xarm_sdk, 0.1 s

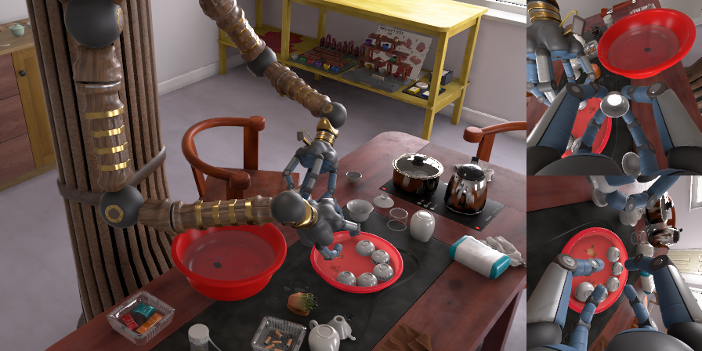R 631 -7 129, 26 71 -65, 94 -2 35, 59, tips 0 -39 179, 39 0 179, 0 40 179, -39 0 179. L 499 67 161, -1 -81 -58, -92 -22 31, 45, tips 0 32 179, 30 0 179, 0 -33 178, -33 0 179. Base. Camera 965 -1289 1108, -34 78 -52, 91 41 2
right.set_servo_cartesian([630.7, -7.3, 129.3, 152.0, -42.3, 108.5])
right.set_gripper_position(256)
right.move_thumb(0.0, -39.0, 178.8)
right.move_index(39.1, -0.2, 179.1)
right.move_middle(0.4, 39.6, 179.4)
right.move_ring(-39.5, 0.0, 179.0)
left.set_servo_cartesian([498.6, 67.2, 161.0, 151.7, -48.4, -54.7])
left.set_gripper_position(196)
left.move_thumb(0.0, 32.0, 178.9)
left.move_index(30.3, 0.3, 178.7)
left.move_middle(0.3, -32.6, 178.4)
left.move_ring(-33.0, -0.2, 179.3)
base.move(0.0, 0.0, 0.0)

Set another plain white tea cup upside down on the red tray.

right.set_servo_cartesian([614.7, -41.7, 145.2, 147.8, -49.2, 114.5])
right.set_gripper_position(255)
right.move_thumb(0.0, -39.1, 178.7)
right.move_index(39.2, -0.2, 179.1)
right.move_middle(0.4, 39.7, 179.3)
right.move_ring(-39.6, -0.1, 179.0)
left.set_servo_cartesian([504.9, 31.2, 171.7, 145.6, -53.2, -50.0])
left.set_gripper_position(130)
left.move_thumb(0.0, 26.0, 176.3)
left.move_index(24.1, -0.6, 175.9)
left.move_middle(0.1, -23.8, 174.7)
left.move_ring(-23.9, 0.0, 175.7)
base.move(-0.2, 0.0, 0.0)
